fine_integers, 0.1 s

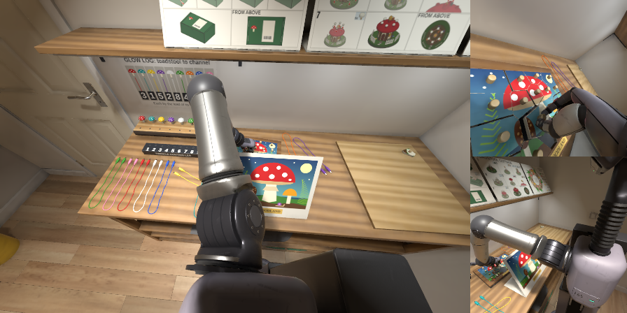R 35 -605 53, -5 -3 -100, -95 -32 6, 2, tips 13 29 104, 13 49 106, 5 38 54, -8 36 48. Base. Head -85 52. Camera 57 -78 683, 5 -61 -79, -100 -9 0
3498,-60548,5321,25081,-18040,-365,175,1320,2876,10403,1317,4855,10614,533,3765,5409,-822,3568,4801,0,0,0,-14838,9092

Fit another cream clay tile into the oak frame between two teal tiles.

3474,-60563,4628,25082,-17958,-321,5,1395,3644,10158,1442,4111,10362,531,3768,5402,-820,3572,4793,-3,0,0,-14833,9090
